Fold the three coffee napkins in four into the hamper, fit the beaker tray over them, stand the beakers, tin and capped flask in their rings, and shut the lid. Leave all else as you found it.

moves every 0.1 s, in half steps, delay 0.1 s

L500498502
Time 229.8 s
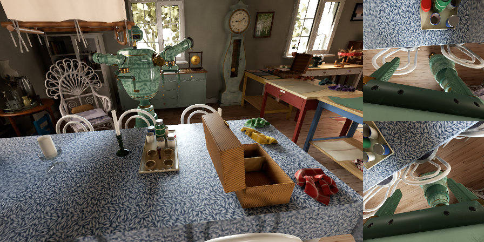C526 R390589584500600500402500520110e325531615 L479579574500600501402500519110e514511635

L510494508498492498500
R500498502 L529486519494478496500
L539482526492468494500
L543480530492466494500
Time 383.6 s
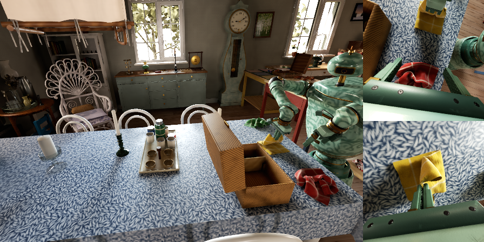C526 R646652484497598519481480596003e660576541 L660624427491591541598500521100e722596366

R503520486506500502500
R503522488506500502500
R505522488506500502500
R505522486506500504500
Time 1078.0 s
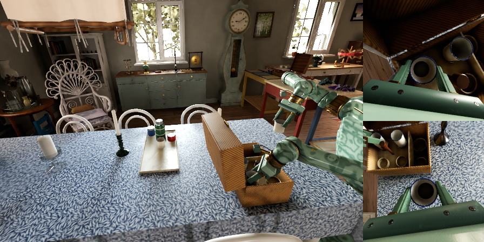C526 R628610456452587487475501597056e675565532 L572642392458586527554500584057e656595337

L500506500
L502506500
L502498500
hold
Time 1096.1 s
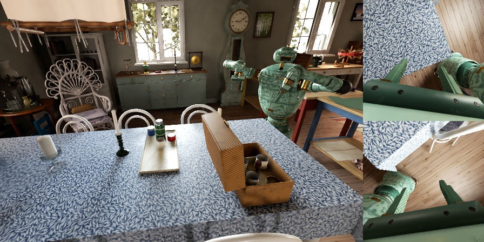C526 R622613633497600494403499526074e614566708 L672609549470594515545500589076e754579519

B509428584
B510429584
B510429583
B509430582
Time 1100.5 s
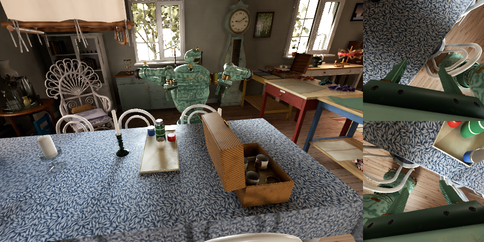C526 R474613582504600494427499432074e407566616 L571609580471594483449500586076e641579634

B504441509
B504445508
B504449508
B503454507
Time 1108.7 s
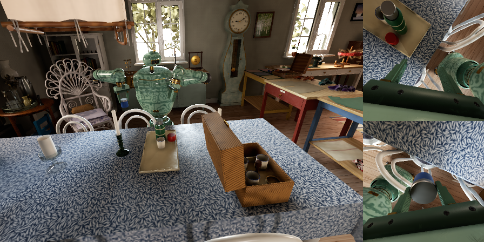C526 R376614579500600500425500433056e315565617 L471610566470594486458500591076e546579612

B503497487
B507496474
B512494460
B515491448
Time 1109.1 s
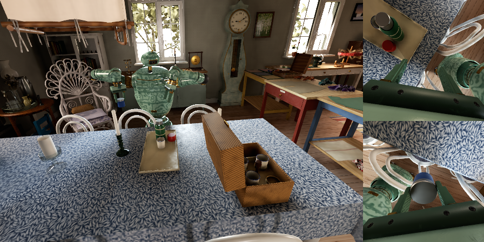C526 R371613580499600500423499437056e311565620 L466610563468594487462500593076e541579606

B517490439
B519489433
B520488429
B520487428
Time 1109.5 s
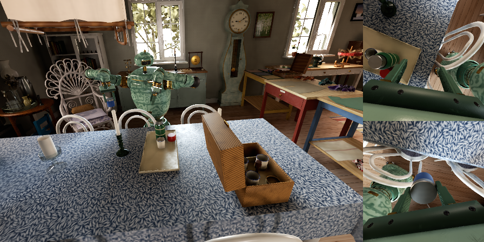C526 R343613586500600500411500454056e290565640 L432610551467594494482500598076e511579574

B519487431
B517489437
B515491446
B512493458
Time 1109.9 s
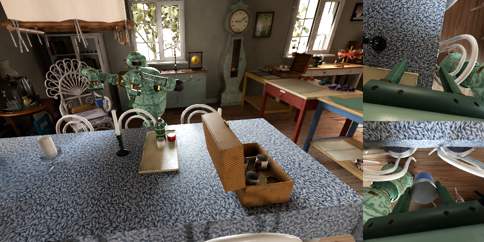C526 R319613596500600500405500470056e279565656 L401610546467594500499500600076e488579557

B508495472
B504497487
hold
hold
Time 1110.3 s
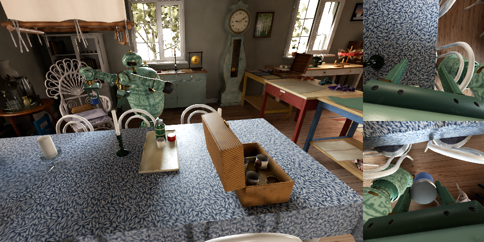C526 R308613603500600500402500479056e274565666 L385610545467594503508500600076e473579549

hold
hold
hold
hold
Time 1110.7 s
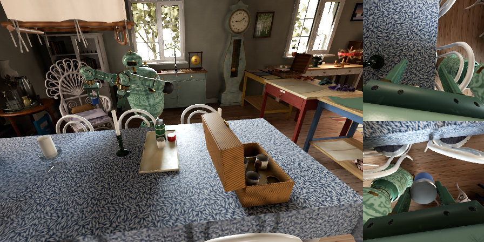C526 R309613603500600500402500479056e274565666 L385610545466594503508500600076e473579549

L538500490
L573502481
L589504478
L587504478500500498500
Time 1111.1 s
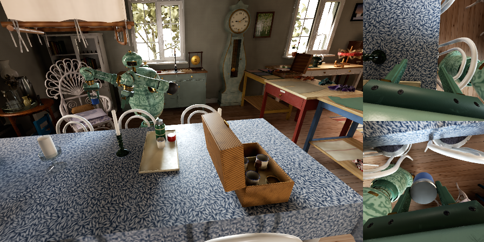C526 R309613603500600500402500479056e274565666 L398610542466594503508500600076e484582553

L587504478
L587504476
L589504476500500498500
L587504476
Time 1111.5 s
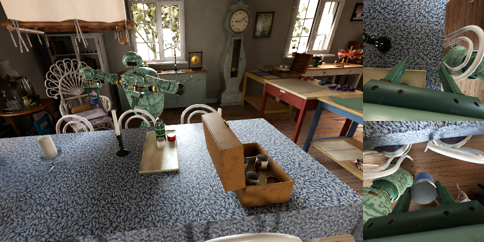C526 R309613603500600500402500479056e274565666 L414611537467594503508500600076e493585559

L587504476500500496500
L581504478
L551502488
hold
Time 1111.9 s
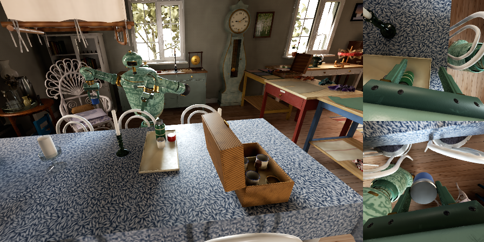C526 R309613603500600500402500479056e274565666 L431612532468595503508500600076e503589567

hold
hold
hold
hold
hold
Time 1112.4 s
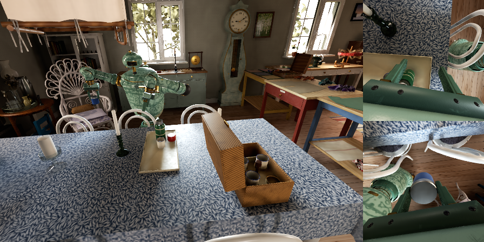C526 R309613603500600500402500479056e274565666 L432612532468595503508500600076e504589568

hold
hold
L536502490
L571504481
L589504478
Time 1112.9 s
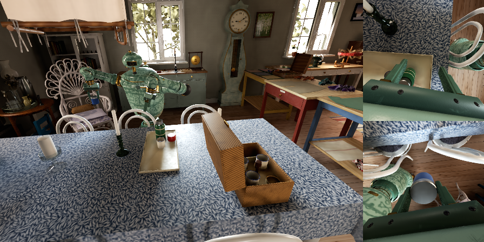C526 R308613603500600500402500479056e274565666 L437612530468595503508500600076e505590569

L589504476498500498500
L587504476
L583506476500502498500
L567514471500510496500
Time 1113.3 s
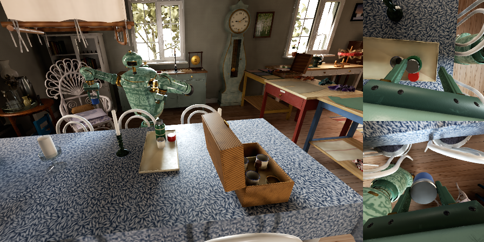C526 R309613603500600500402500479056e274565666 L455613525469595502508500600076e510592576

L546522464498518494500
L534528458498522494500
L530526463498522496500
L519516477498514496500
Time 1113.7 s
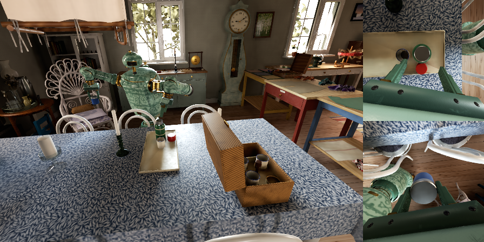C526 R309613603500600500402500479056e274565666 L465618517471596506521500598076e510592575

L508506492500506498500
hold
hold
L513510483498508498500
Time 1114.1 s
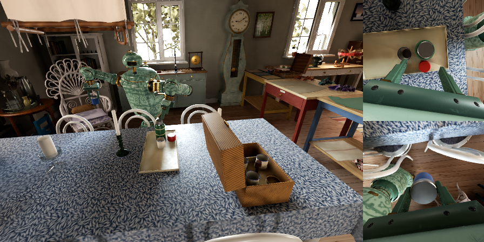C526 R309613603500600500402500479056e274565666 L467620515473596508526500597076e508592574

L529520467498518496500
L534528460498524496500
L534528460498524496500
L534526460498524496500
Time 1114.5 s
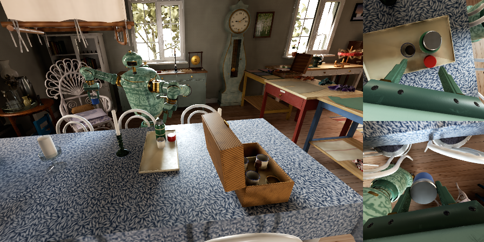C526 R309613603500600500402500479056e274565666 L473625507476597511541500591076e504592569

L530526461498522496500
L507526470498522496500e477494475
L483526479498524496500e477496479
L471524483496524496500e479498479
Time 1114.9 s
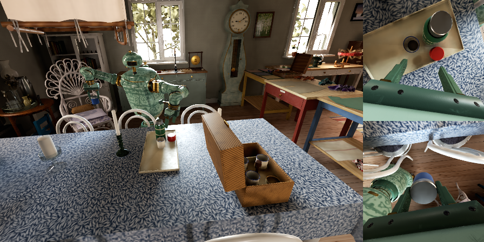C526 R309613603500600500402500479056e274565666 L476630501480597514554500584076e500591564

L471524485498522498500
L482514491
L494504498498504500500
hold
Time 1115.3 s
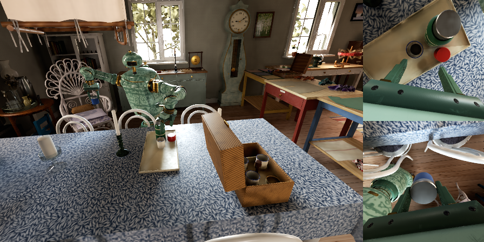C526 R309613603500600500402500479056e274565666 L471635498483597515564500577076e496591560

hold
L488510495500510498500
L475520487498518498500
L467524483498522498500
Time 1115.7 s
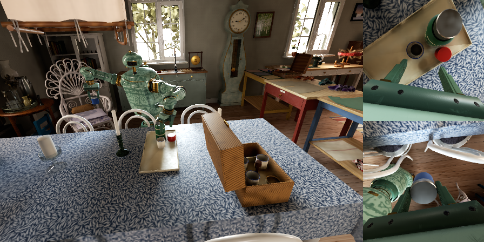C526 R309613603500600500402500479056e274565666 L469637497484598515569500572076e494592559

L469528485498524498500
L468544491498524498500
L470556495498522500500
L480538499
